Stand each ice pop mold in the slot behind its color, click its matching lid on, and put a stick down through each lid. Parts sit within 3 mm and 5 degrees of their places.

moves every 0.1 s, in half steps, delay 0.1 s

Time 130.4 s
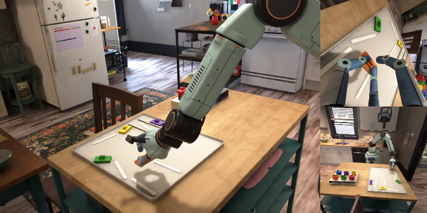C524 R481624440452567557544462582020t500481646i513508645m483510646e563513410

R545478605493508496500
R546482611493506496500
R546482611492506498500
R547482609492504498500
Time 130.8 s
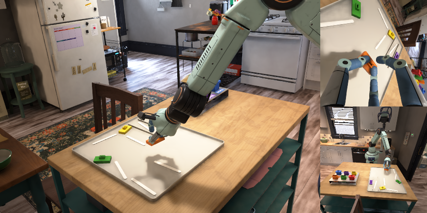C524 R490619463456570555547466581020t500481646i513508645m483510646e570506422

R547482609494504499500
R548484612493502500500
R546484611493502500500t500503499m501497499
R548484612493500500500
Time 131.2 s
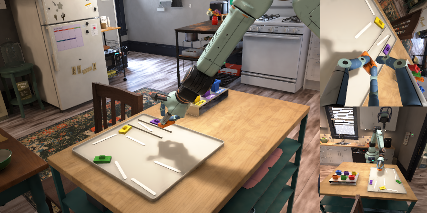C524 R500615486458574552549470582020t500481646i513508645m483510646e578502434

R547484609494498503500
R547482609494498503500
R547484609496496502500
R548482612498494503500
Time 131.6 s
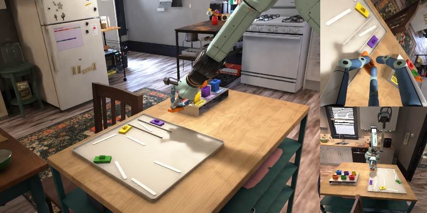C524 R511612510456576548549475584020t500482646i513508645m483510646e586501446

R549484610498494503500
R545484608500494504500
R544484607500492504500
R544484607502492504500
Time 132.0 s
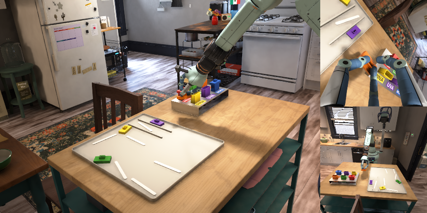C524 R521609534452576544545478586020t500482646i513508645m483510646e593504457

R546484606503492502500
R546484604505492503500
R546484606507490504500
R545484605510490503500
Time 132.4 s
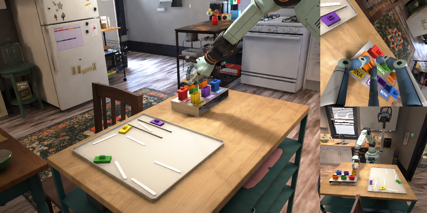C524 R530605557448574542540478589020t500482646i513508645m483510646e599510468

R545486605511492502500
R545488605513492501500
R546492606513492501500
R545504605515494502500
